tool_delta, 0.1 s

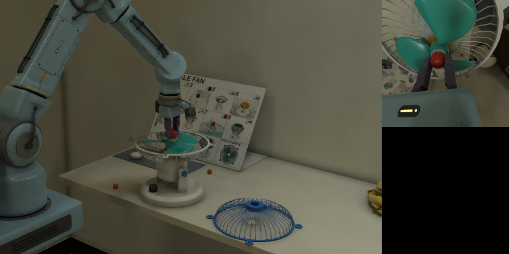R -53 532 1613, -1 100 0, -59 0 -81, 27. Camera 735, 1 30 95, 100 -2 0

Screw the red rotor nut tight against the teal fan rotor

R494498500500500555473
